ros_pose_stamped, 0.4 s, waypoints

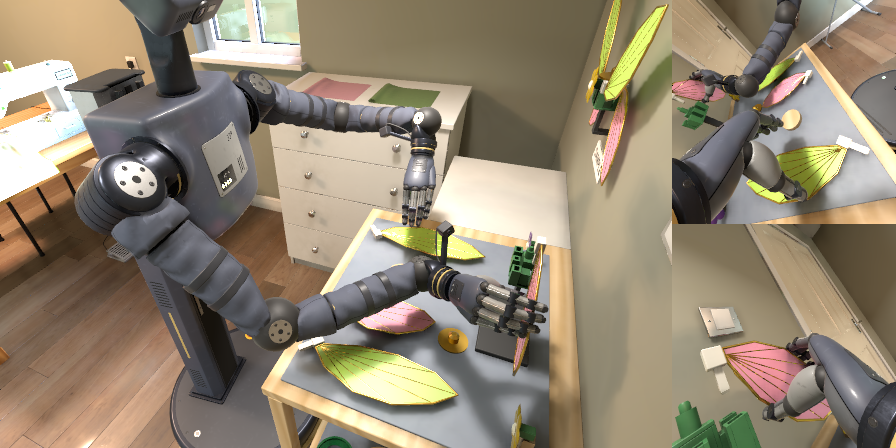R 716 -133 1007, 99 -15 -2, -12 -80 59, 86, tips 15 -6 124, 21 97 125, 4 95 125, -13 97 122, -28 90 109. L 481 225 923, 0 -2 -100, -1 100 -2, 96, tips 15 12 123, 21 -106 124, 4 -106 125, -12 -107 122, -28 -101 104. Base. Camera 539 -622 1500, -24 77 -60, 96 27 -4
right_pose: {position: {x: 0.7162, y: -0.1328, z: 1.0070}, orientation: {x: 0.693, y: 0.166, z: 0.648, w: 0.268}}
right_gripper: {position: 0.0864}
right_thumb: {thumb_x: 0.0148, thumb_y: -0.0057, thumb_z: 0.1239}
right_index: {index_x: 0.0209, index_y: 0.0969, index_z: 0.1253}
right_middle: {middle_x: 0.0041, middle_y: 0.0945, middle_z: 0.1250}
right_ring: {ring_x: -0.0128, ring_y: 0.0974, ring_z: 0.1217}
right_little: {little_x: -0.0276, little_y: 0.0904, little_z: 0.1088}
left_pose: {position: {x: 0.4815, y: 0.2246, z: 0.9226}, orientation: {x: -0.004, y: 1.000, z: -0.009, w: 0.001}}
left_gripper: {position: 0.0960}
left_thumb: {thumb_x: 0.0152, thumb_y: 0.0119, thumb_z: 0.1229}
left_index: {index_x: 0.0209, index_y: -0.1056, index_z: 0.1242}
left_middle: {middle_x: 0.0041, middle_y: -0.1061, middle_z: 0.1253}
left_ring: {ring_x: -0.0124, ring_y: -0.1068, ring_z: 0.1215}
left_little: {little_x: -0.0276, little_y: -0.1015, little_z: 0.1038}
base: {forward: 0.0000, left: 0.0000, turn_left: 0.000}

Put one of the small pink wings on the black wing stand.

right_pose: {position: {x: 0.7256, y: -0.1320, z: 0.9951}, orientation: {x: 0.693, y: 0.168, z: 0.648, w: 0.267}}
right_gripper: {position: 0.0715}
right_thumb: {thumb_x: 0.0142, thumb_y: 0.0049, thumb_z: 0.1257}
right_index: {index_x: 0.0214, index_y: 0.0912, index_z: 0.1264}
right_middle: {middle_x: 0.0042, middle_y: 0.0934, middle_z: 0.1251}
right_ring: {ring_x: -0.0126, ring_y: 0.0948, ring_z: 0.1219}
right_little: {little_x: -0.0276, little_y: 0.0929, little_z: 0.1076}
left_pose: {position: {x: 0.4812, y: 0.2240, z: 0.9231}, orientation: {x: 0.000, y: 1.000, z: -0.008, w: 0.005}}
left_gripper: {position: 0.0955}
left_thumb: {thumb_x: 0.0155, thumb_y: 0.0119, thumb_z: 0.1230}
left_index: {index_x: 0.0210, index_y: -0.1062, index_z: 0.1237}
left_middle: {middle_x: 0.0042, middle_y: -0.1060, middle_z: 0.1248}
left_ring: {ring_x: -0.0123, ring_y: -0.1064, ring_z: 0.1217}
left_little: {little_x: -0.0283, little_y: -0.1043, little_z: 0.1019}
base: {forward: 0.0000, left: 0.0000, turn_left: 0.001}
